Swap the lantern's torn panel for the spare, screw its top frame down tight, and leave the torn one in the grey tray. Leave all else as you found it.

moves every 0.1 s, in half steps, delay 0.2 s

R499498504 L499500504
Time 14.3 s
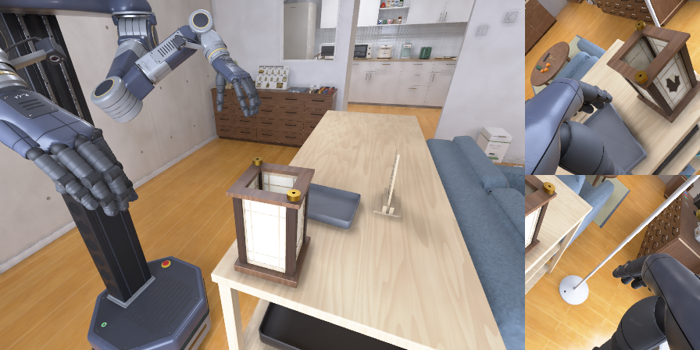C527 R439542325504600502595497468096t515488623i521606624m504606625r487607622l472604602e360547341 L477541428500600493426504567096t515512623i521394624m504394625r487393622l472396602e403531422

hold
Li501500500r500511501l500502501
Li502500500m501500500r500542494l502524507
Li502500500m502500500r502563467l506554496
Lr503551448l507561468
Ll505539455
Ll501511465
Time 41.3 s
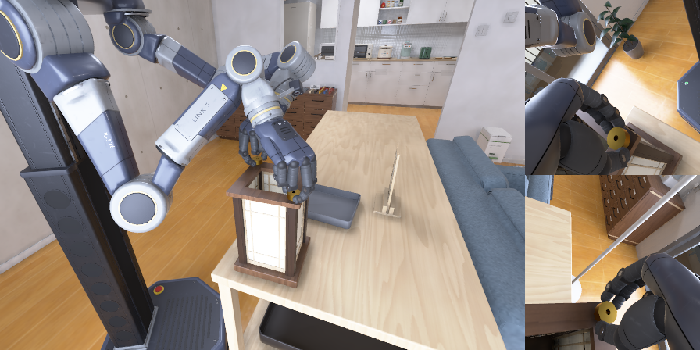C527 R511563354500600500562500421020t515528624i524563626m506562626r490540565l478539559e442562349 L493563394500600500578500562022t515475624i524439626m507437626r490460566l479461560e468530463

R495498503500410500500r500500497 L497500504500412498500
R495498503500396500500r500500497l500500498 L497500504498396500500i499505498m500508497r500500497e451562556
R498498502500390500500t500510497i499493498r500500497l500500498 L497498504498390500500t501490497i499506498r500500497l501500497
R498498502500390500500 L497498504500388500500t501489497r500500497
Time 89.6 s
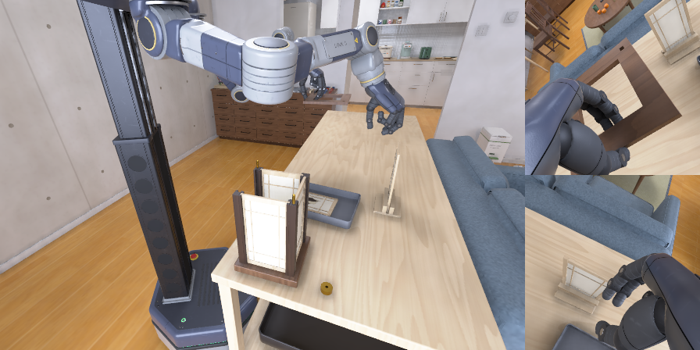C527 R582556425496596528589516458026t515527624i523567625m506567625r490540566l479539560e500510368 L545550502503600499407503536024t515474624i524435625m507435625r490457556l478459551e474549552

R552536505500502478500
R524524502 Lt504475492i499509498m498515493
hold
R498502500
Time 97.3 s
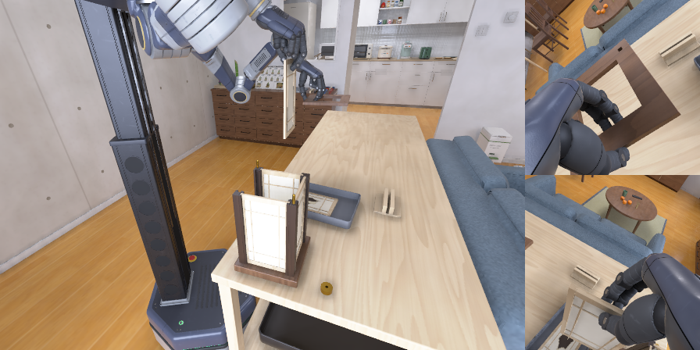C527 R516513429511596527596497471001t515538624i523554625m506553625r490543556l478541551e477487345 L543550499503600498407503536024t514474624i524434625m505435625r490457556l478459551e471549547

B464450499
B464449500
B465451500
B469456500
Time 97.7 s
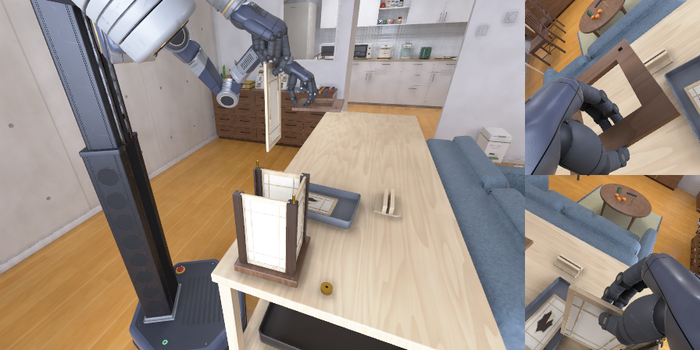C527 R501513402512595528595497470001t515538624i523554625m506553625r490543556l478541551e462487318 L529550473503600499407503536024t514474624i524434625m505435625r490457556l478459551e456549520

B473462500
B479471500
B486481499
B494492499
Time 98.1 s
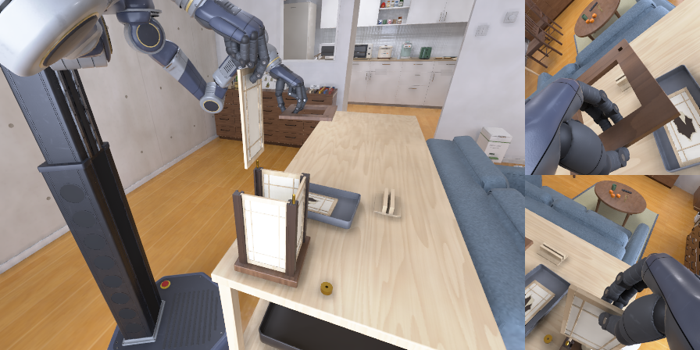C527 R491513384512595528595497470001t515538624i523554625m506553625r490543556l478541551e453487304 L519550455503600499407503536024t514474624i524434625m505435625r490457556l478459551e448549506

hold
hold
hold
hold
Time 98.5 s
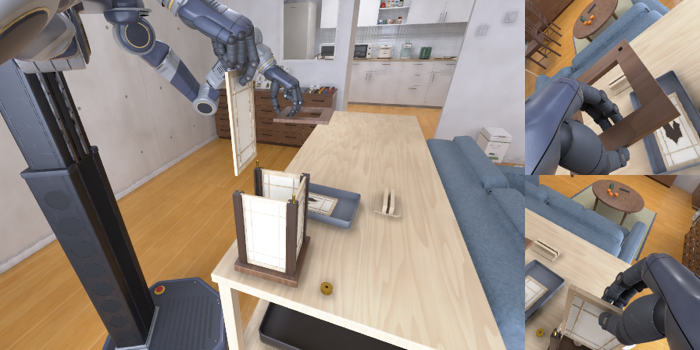C527 R488513379512595528595497470001t515538624i523554625m506553625r490543556l478541551e451487299 L516550450503600499407503536024t514474624i524434625m505435625r490457556l478459551e445549500

hold
hold
Lt502475492i498511497m500515493
hold
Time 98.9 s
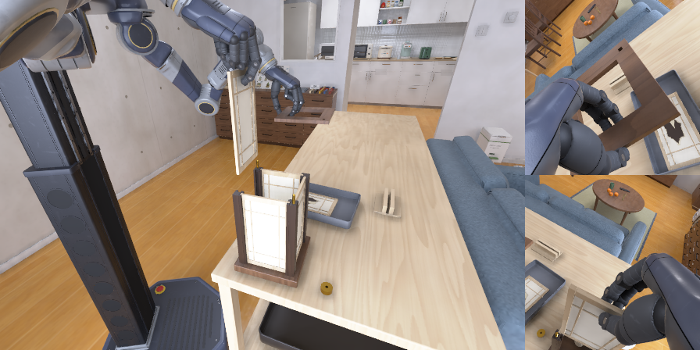C527 R488513380512595528595497470001t515538624i523554625m506553625r490543556l478541551e450488298 L516550450503600499407503536024t514474624i524434625m505435625r490457556l478459551e445549500

hold
R497510504
R498520502
R498524502502500500500
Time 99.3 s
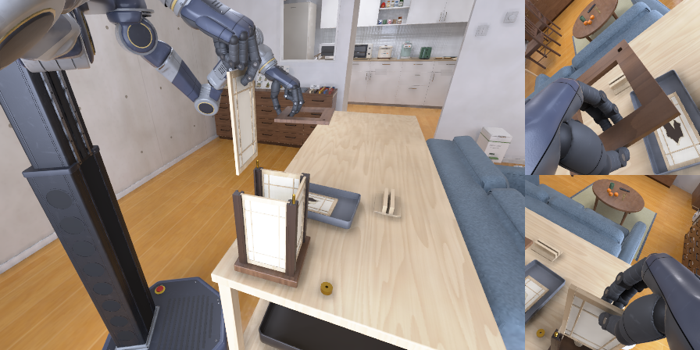C527 R489513380512595528595497470001t515538624i523554625m506553625r490543556l478541551e450488298 L516550450503600499407503536024t515474624i524434625m506435625r490457556l478459551e445549500

R498526500
R498526502
R498524502
R498514502
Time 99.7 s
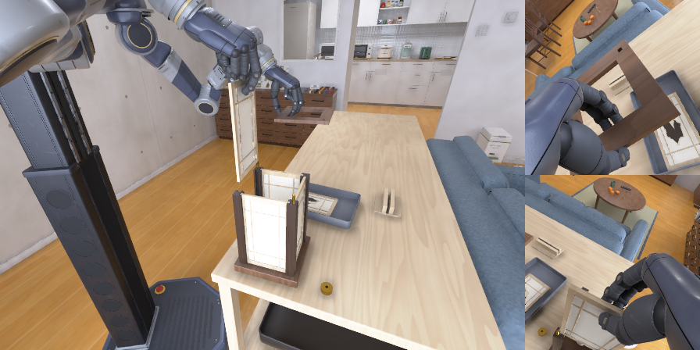C527 R489519380511595529595498470001t515538624i523554625m506553625r490543556l478541551e449491298 L516550450503600499407503536024t515474624i524434625m506435625r490457556l478459551e445549500

R496504501
hold
hold
hold
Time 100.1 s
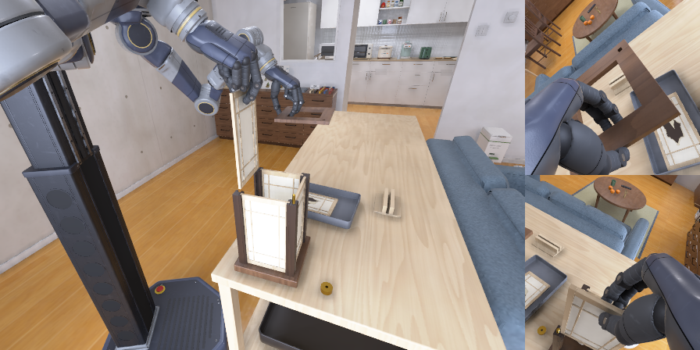C527 R489522380512595529595497470001t515538624i523554625m506553625r490543556l478541551e449493298 L516550450503600499407503536024t515474624i524434625m506435625r490457556l478459551e445549500

hold
R498498500
hold
R498500500
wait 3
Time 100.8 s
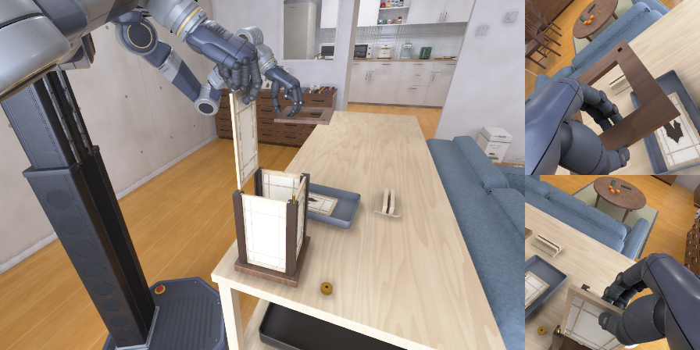C527 R489522380512595529595497470001t515538624i523554625m506553625r490543556l478541551e449494297 L516550450503600499407503536024t515474624i524434625m506435625r490457556l478459551e445549500

R496502501
R496506499
R496510499
R496510501
R496506501
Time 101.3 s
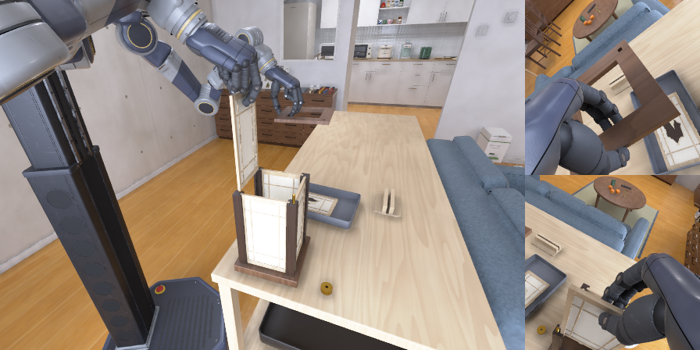C527 R489523379511595529595497470001t515538624i523554625m506553625r490543556l478541551e448494297 L516550450503600499407503536024t515474624i524434625m506435625r490457556l478459551e445549500

hold
hold
Lt500475492i498511497m500515493
R498502502
R500518500e494504499
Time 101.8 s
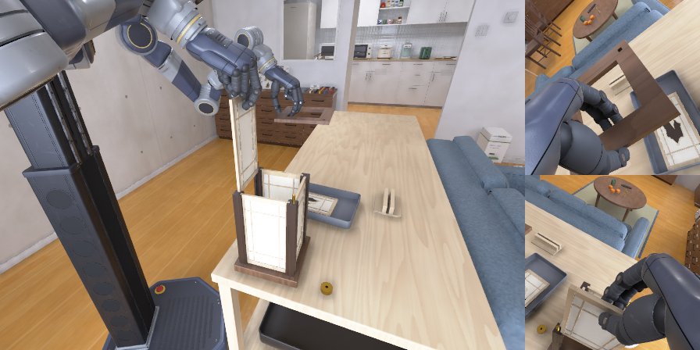C527 R488525380512595529595497470001t515538624i523554625m506553625r490543556l478541551e448495297 L516550450503600499407503536024t515474624i524434625m506435625r490457556l478459551e445549500

R500540500
R498556500
R496566501
R496576501498500500500e486540497
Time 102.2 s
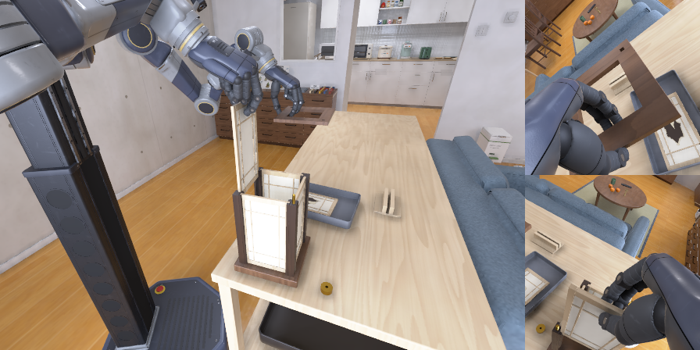C527 R489529379511595529595498470001t515538624i523554625m506553625r490543556l478541551e447497297 L516550450503600499407503536024t514474624i523434625m506435625r490457556l478459551e445548500

R498580500e482538499
R498582500e478542498
R498582500e478542500
R498582502e481542503
